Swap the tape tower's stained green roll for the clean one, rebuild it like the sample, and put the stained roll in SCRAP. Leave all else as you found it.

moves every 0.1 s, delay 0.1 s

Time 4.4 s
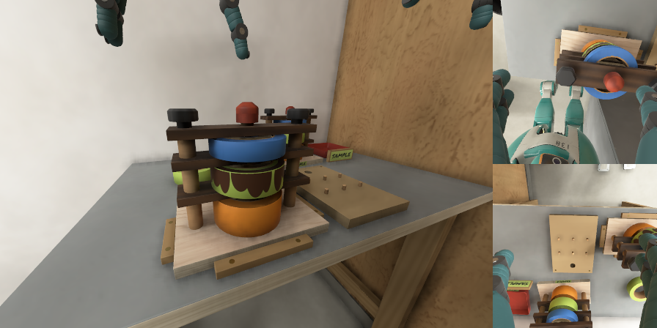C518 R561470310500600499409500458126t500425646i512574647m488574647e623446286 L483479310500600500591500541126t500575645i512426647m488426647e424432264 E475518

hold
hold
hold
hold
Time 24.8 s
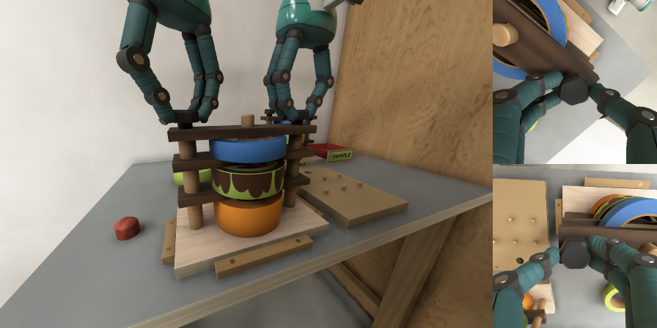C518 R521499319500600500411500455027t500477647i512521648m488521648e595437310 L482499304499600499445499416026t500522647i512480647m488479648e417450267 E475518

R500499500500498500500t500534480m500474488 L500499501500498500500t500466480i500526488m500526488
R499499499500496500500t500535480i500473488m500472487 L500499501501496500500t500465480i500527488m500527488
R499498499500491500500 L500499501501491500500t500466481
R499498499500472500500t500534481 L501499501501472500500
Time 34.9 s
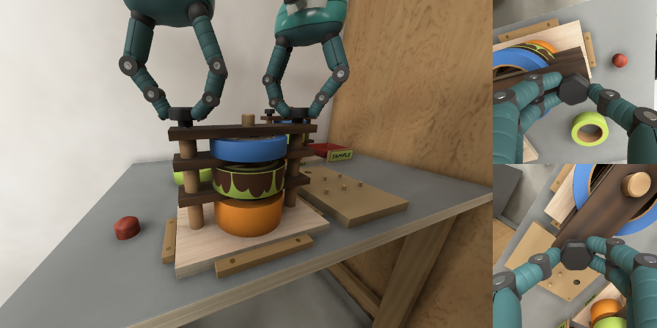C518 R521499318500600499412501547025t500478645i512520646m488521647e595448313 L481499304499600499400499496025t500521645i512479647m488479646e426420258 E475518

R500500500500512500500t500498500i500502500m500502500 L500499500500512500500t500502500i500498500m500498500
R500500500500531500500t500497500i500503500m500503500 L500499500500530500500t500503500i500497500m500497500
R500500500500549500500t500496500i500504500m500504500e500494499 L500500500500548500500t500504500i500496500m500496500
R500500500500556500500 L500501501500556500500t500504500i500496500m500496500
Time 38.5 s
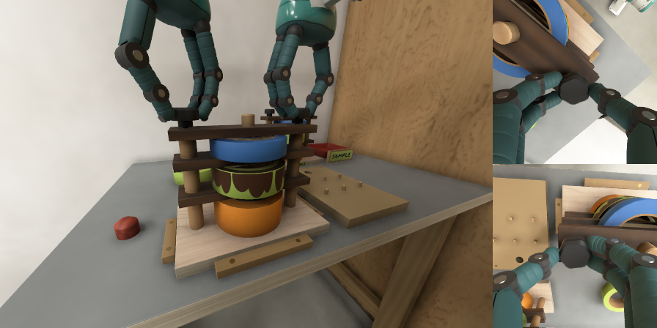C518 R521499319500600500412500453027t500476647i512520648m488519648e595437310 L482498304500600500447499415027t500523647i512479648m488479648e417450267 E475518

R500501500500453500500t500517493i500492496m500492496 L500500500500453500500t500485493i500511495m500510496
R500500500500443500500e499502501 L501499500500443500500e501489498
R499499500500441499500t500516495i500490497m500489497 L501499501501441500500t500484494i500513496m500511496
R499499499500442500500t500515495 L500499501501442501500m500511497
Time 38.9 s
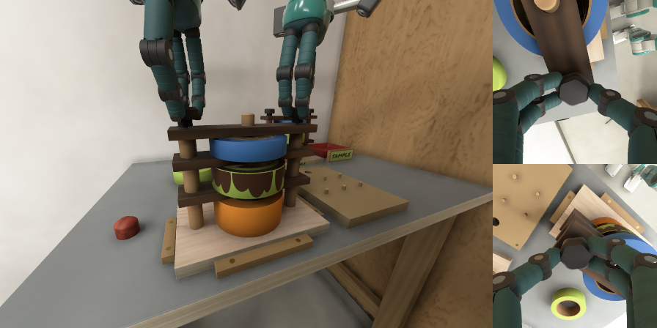C518 R521499319500600499463500407026t500478645i512521646m488520646e595438310 L482499304500600499515499401025t500522645i512479646m488480646e417448267 E475518

R499500499500442500500 L500499501500442501500
R499500500500442500500m500490497e500502501 L500499501500441500500i500512496m500510497
R499499499500441500500 L500499501501441500500
R499499499500442500500 L500499501501442501500e502488497
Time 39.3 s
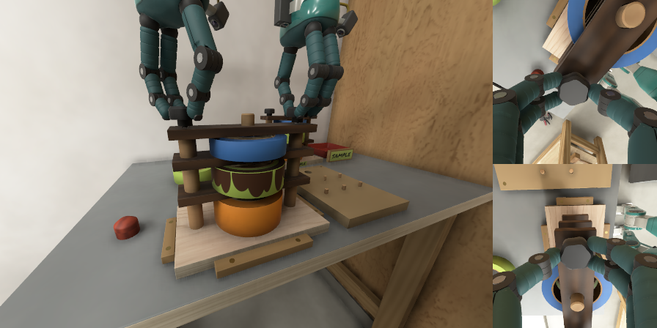C518 R521499319501600499548499412025t500478645i512521646m488520646e595439311 L482499304500600499586500449025t500522645i512480647m488480646e418444266 E475518

R499500499500442500500 L499499501501442501500
R499500499500442500500 L499499501501442500500
R500500499500442500500e500501500 L499499501501442500500
R500500499500442500500 L499499501500442500500
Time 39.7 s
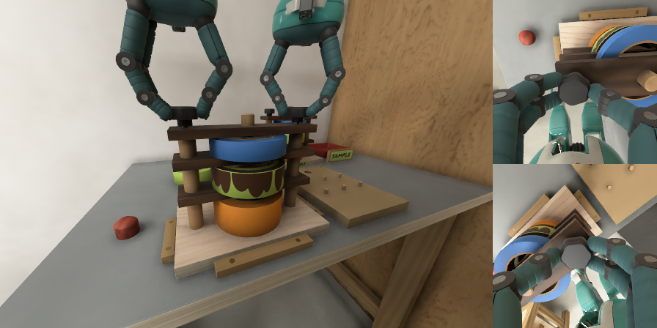C518 R520499318500600500598499481025t500478645i512521646m488520646e595442312 L482499304500600499594500534025t500522645i512480647m488480646e418440265 E475518

R500499499500442500500 L499499501500442500500e502486495
R500500499500442500500 L498499501500442501500
R500500499500442500500 L498499500500442501500
R500499499500442499500 L499499500501442500500
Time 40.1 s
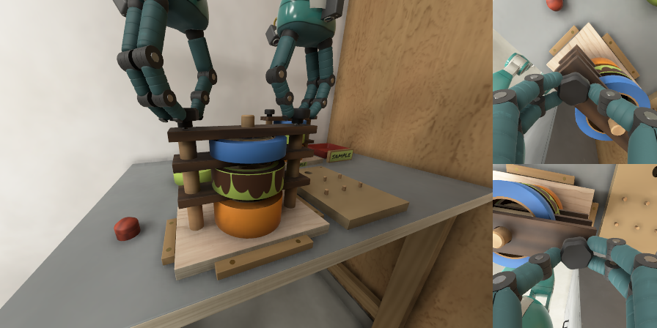C518 R521499318500600500577500564025t500478645i512521646m488520646e595443312 L482499304499600499534501594025t500522645i512480647m488480646e420435263 E475518

R500499499500442499500 L499499500501442500500
R500500500499442500500e501502501 L499498499500442500500e505484496
R501500500499441500500 L499498499500441500500
R500500500500441500500 L499499499500442501500
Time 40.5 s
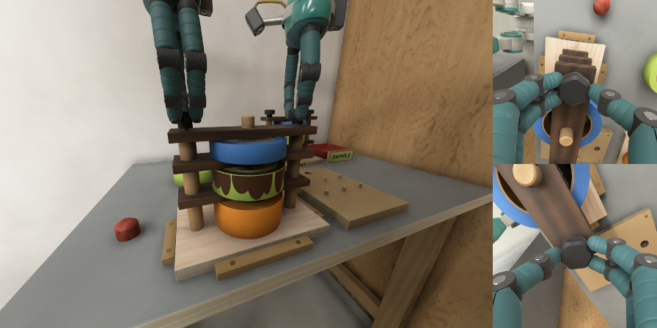C518 R521500318501600499500501600025t500478645i512521646m488520646e595446313 L482500304500600500449500586025t500522645i512479647m488480646e421430261 E475518

R500500500500441500500 L499499499500442500500
R501499500500442500500e501503500 L500498499500442500500e508484493
R500499500500446500500 L500498499500446500500
R500499499500466500500 L500498499500466500500
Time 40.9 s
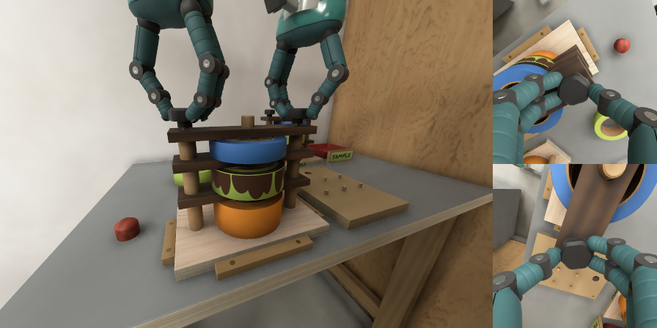C518 R521499318501600500423501564025t500478645i512521646m488520646e595447313 L481499304500600499401500516025t500522645i512479647m488480646e424422259 E475518

L500498499500488500500
L500499500500498500500
hold
Rt500511496i500491497m500491497 Lt500488496i500509497m500508497
R500500500t500504499i500497499m500497499 L500498500500501500500t500496499i500503499m500503499
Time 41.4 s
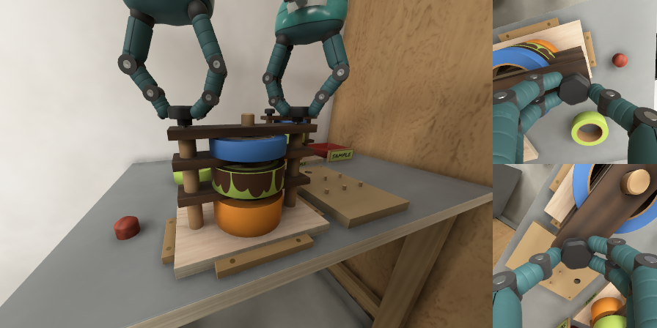C518 R521498318500600500412500547025t500478645i512521646m488520646e595447313 L481499304500600499400500496025t500522645i512479647m488480646e426420258 E475518

R500500500499502500500t500499500i500501500m500501500 L500498500500502500500t500501500i500499500m500499500
R500500500500505500500t500498500i500502500m500502500 L500499500500505500500t500502500i500498500m500498500
R500500500500512500500t500497500i500503500m500503500 L500499500500512500500t500503500i500497500m500497500
R500500500500530500500t500496500i500504500m500504500 L500500500500530500500t500504500i500496500m500496500
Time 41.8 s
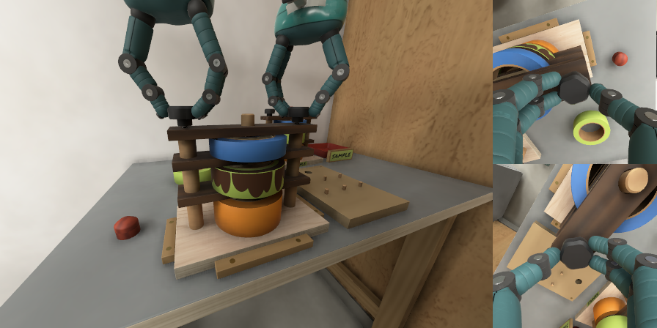C518 R521498318500600500413501550029t500476646i512522646m488522647e595448313 L481498304500600499400500500029t500524646i512477647m488478647e426420258 E475518

R500500500500548500500t500496500i500505500m500505500e500493499 L500501500500548500500t500504500i500496500m500495500
R500500499500556500500i500503500 L500501500500556500500
R500499499500558500500m500502500 L500500500500558500500m500498500
R499500500500557500500 L501500500499557500500
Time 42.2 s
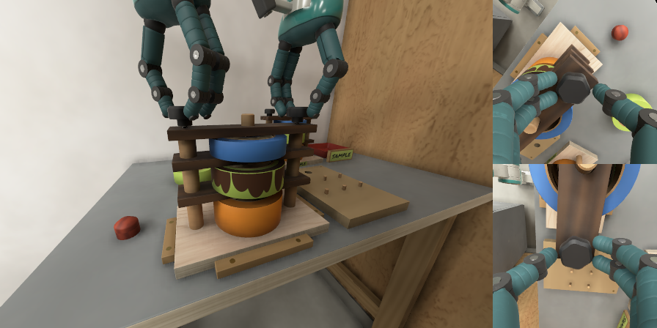C518 R521498318500600499460501592038t500472646i512527646m488527647e595446313 L481498304500600500419500559037t500528646i512473647m488473647e423425260 E475518

R499500501500558500500e499494498 L501500500499558500500e497511506
R499500500500558500500 L501501500500558500500
R499500500501558500500 L501500500500558500500
R500500500500558500500 L500500500500558500500
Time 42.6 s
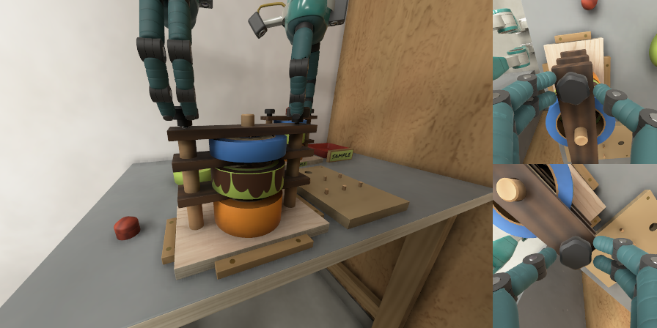C518 R521498318500600499545501589038t500472646i512527646m488527647e595444312 L482498304499600499494501600038t500528646i512473647m488473647e421431262 E475518

R500500501500558500500e501495498 L500500500500558500500
R500500501500557500500 L500500500499557500500
R499499500500558500500 L501500499499557500500e498510503
R500500500500558500500 L501500500500557499500
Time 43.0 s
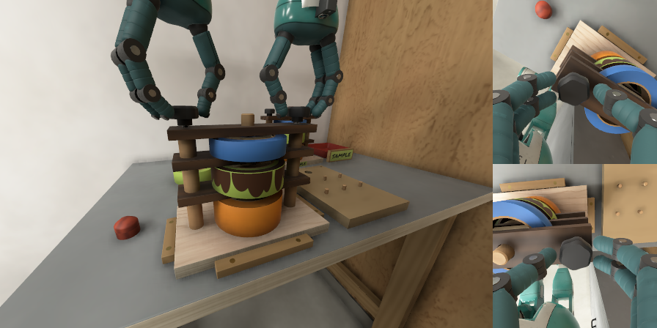C518 R521498318501600499597500523038t500472646i512527646m488527647e595442312 L482498304499600499573501569038t500528646i512473647m488473647e419437264 E475518

R500500501500558500500 L500500499500558499500
R500500501500558500500e500495498 L499501499500558500500
R500500500500558500500 L500500500500558500500
R501500500500558500500 L500500500499558500500e500507502
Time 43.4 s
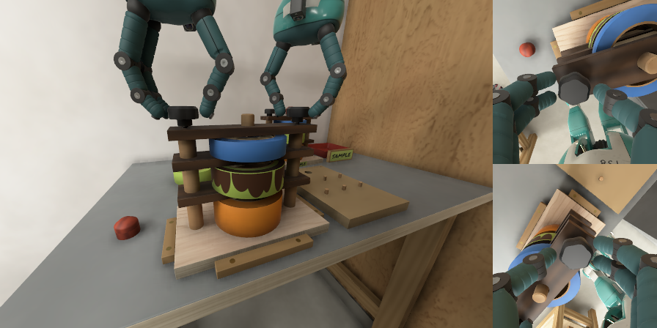C518 R520499319500600499579499439038t500472646i512527646m488527647e595441311 L482498304500600500599500488038t500528646i512473647m488473647e418442265 E475518

R501500500500557500500 L500500499499558500500
R500499500500558500500 L500500499500558500500
R500500500500558499500e499493498 L500501500500558499500
R501500500500558500500 L500500500499558500500
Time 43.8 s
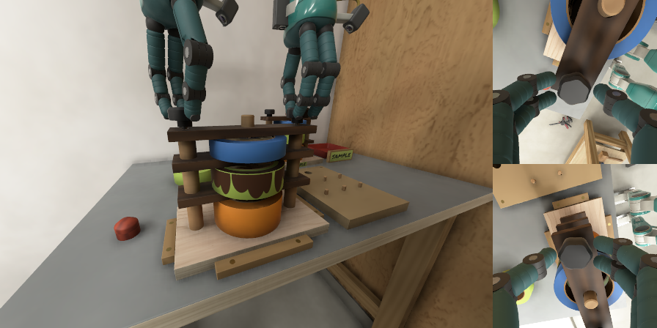C518 R521499318500600499504499400038t500472646i512527646m488527647e595439311 L482498304499600500554500416038t500528646i512473647m488473647e418446266 E475518

R500500500501557500500 L499500500500557500500
R501500500500557500500 L499500500500558500500e499505501
R500500500500554500500 L499500500499554500500
R500500500500534500500 L500500501499534500500
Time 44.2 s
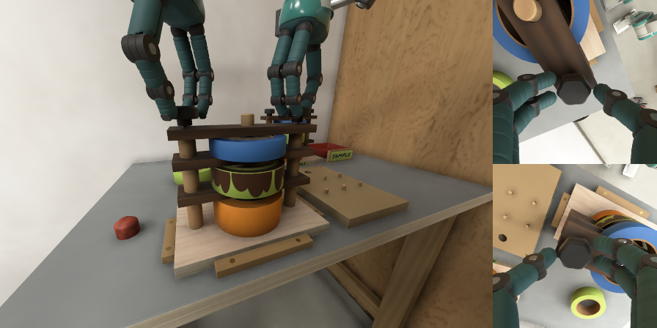C518 R521498319501600500426500432038t500472646i512527646m488527647e595437310 L482498304500600500470500405038t500528646i512473647m488473647e417449267 E475518

R500499500500512500500
L500500500
R500500500
hold
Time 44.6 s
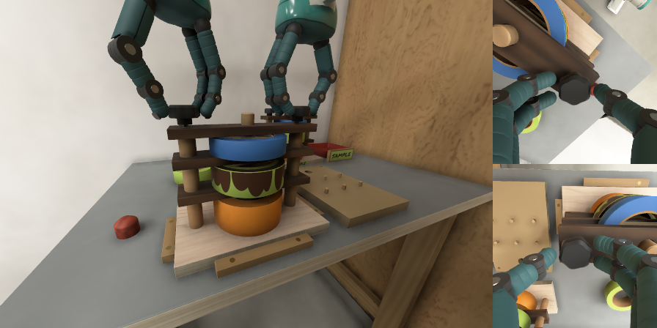C518 R521498319501600500409500458038t500472646i512527646m488527647e595436310 L482498304499600499443499418038t500528646i512473647m488473647e418450267 E475518

hold
R500500500500499500500t500508500i500492500m500491500 L500500500500499500500t500491500i500509500m500509500
R500500500500498500500t500512500i500488500m500488500 L500500500500498500500t500488500i500513500m500512500
R500500500500496500500t500512500i500488500m500488500 L500500500500496500500t500488500i500513500m500512500
R500500500500491500500t500501499i500501499m500500499 L501500500500491500500t500498499i500502499m500500499
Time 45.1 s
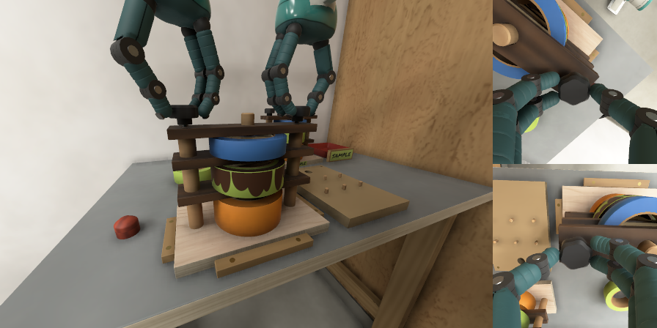C518 R521498319501600500410500456028t500477646i512522647m488522647e595437310 L482498304499600499444499417028t500523646i512478647m488478647e417450267 E475518

R500500500500473500500t500506497i500498498m500497498e500500500 L501500500501473500500t500492496i500505496m500504497
R500501500500453500500t500512494i500493496m500492496 L501501500501453500500t500486493i500509495m500509496
R499500500500443500500t500515494i500490496m500490496 L500500500500443500500t500485493i500509496m500510496
R499500500500442500500t500516494i500489497m500488496e500502501 L500499500500442500500t500484494i500511497m500511497
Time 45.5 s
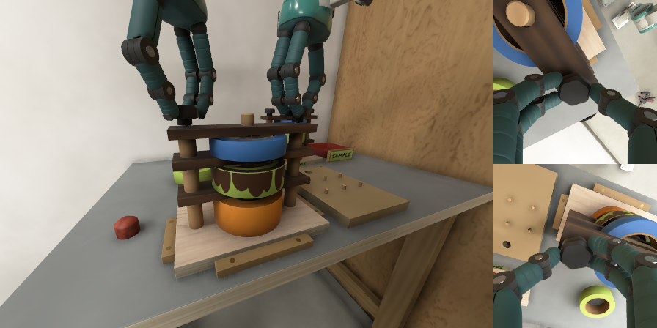C518 R521498319501600500435500424026t500478645i512521646m488521647e595437310 L482498304499600499482499402026t500522645i512480646m488479646e417449267 E475518

R499499500500442500500 L500499500501442500500e502488498
R499499500500441500500m500489497 L500499500501442501500
R499499500500441500500 L500499501500441500500t500485495
R500499499500442500500 L500499501500441500500
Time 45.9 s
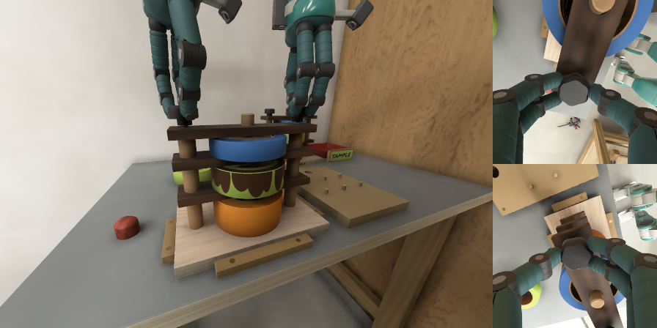C518 R521498319500600500517500401025t500479645i512520646m488521646e595439311 L482498304499600500564500423025t500522645i512480646m488479646e418445266 E475518

R500499499500442500500e498502501 L500499501500442500500
R500499499500442500500 L500499501501442500500
R500500499500442500500 L500499500501441501500
R500500499500442500500 L500499500500442501500e503488497
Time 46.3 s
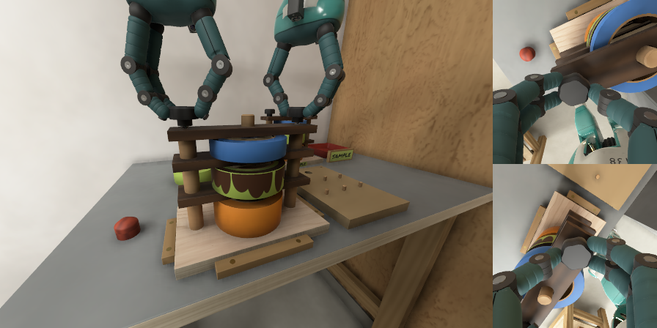C518 R521499319500600499587499450025t500479645i512520646m488521646e595441311 L482499304500600499600500501025t500521645i512480647m488479646e418441265 E475518

R500499499500441500500 L499499501500442500500
R500499499500441500500e499503501 L499499500501442500500
R501500499500442500500 L499499500500441500500e502486495
R501499499500442500500 L499499500500441500500
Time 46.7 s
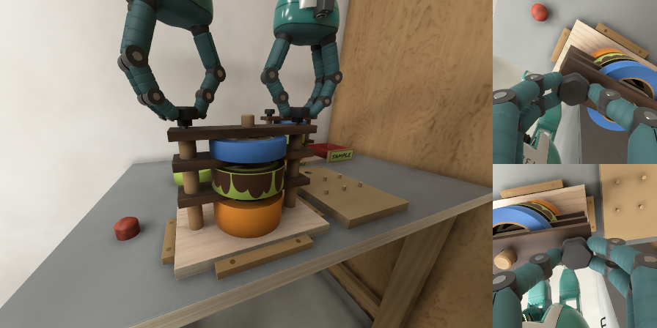C518 R520499318500600499593500536025t500479645i512520646m488521646e595443312 L482499304500600500563501578025t500521645i512480647m488479646e419436264 E475518

R501499499500441500500 L500499500500442501500
R501500500500442500500e500504502 L500499500500442501500
R501500500500442500500 L500499500500442500500
R501499500500442500500 L500499499501442500500
